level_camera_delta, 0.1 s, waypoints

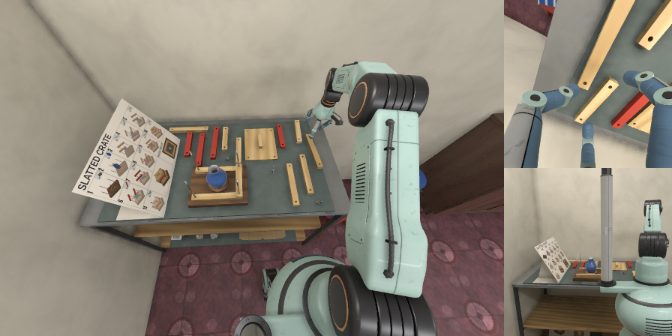R 308 621 630, -1 100 6, -100 -1 0, 75, tips 0 -20 147, 50 29 147, -50 29 147. Base. Camera 737, 0 84 54, 100 0 0

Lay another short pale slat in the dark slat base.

R469528541500498504501t500500500i500500500m500500500 B500501500
